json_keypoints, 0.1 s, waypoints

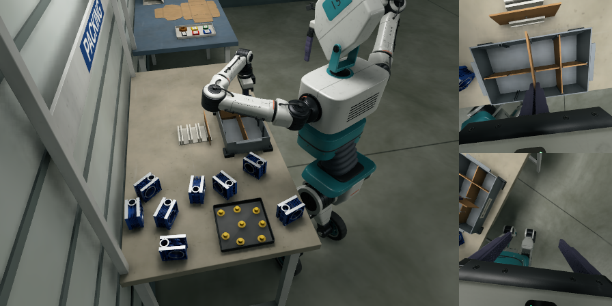R 330 -173 329, 0 0 -100, 0 -100 0, 128. L 404 193 143, -2 -6 -100, 91 -42 0, 3. Base. Camera -566 973 1038, 59 -41 -70, -58 -81 -1
{"right": {"points": [329.4, -173.4, 448.8, 329.5, -99.3, 328.9, 329.6, -247.3, 328.8]}, "left": {"points": [406.6, 199.3, 263.2, 414.2, 187.9, 143.4, 393.5, 197.4, 143.4]}, "base": [0.0, 0.0, 0.000]}

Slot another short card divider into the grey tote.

{"right": {"points": [329.2, -174.2, 448.8, 329.3, -100.1, 328.9, 329.3, -248.1, 328.7]}, "left": {"points": [408.0, 199.5, 261.2, 414.3, 188.8, 141.4, 396.1, 197.0, 141.4]}}
